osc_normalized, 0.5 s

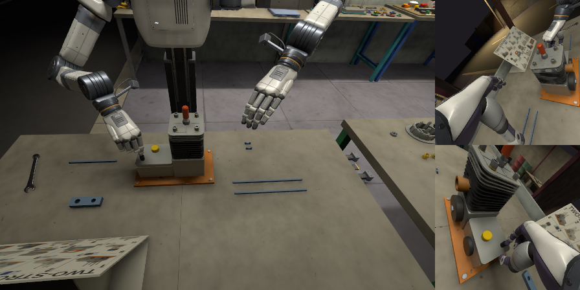R 516 -120 115, 6 4 -100, 77 64 7, 12, tips 15 27 124, 15 65 126, 6 43 74, -10 40 66, -21 39 59. L 544 253 272, 13 -12 -98, -69 70 -18, 96, tips 15 19 119, 21 -112 121, 4 -112 122, -12 -113 118, -28 -111 98. Base. Camera 993 80 626, -69 10 -72, 9 99 5

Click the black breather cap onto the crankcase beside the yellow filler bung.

[-0.003, 0.001, 0.125, 0.000, 0.000, 0.000, 0.71, 0.000, 0.000, 0.000, 0.003, -0.053, -0.012, 0.000, 0.000, 0.000, 0.000, 0.000, 0.000, 0.000, 0.000, 0.000, 0.000, 0.000, 0.000, 0.000, 0.000, 0.000, -1.00, 0.000, 0.000, 0.000, 0.000, 0.000, 0.000, 0.000, 0.000, 0.000, 0.000, 0.000, 0.000, 0.000, 0.000, 0.000, 0.000, 0.000, 0.000]
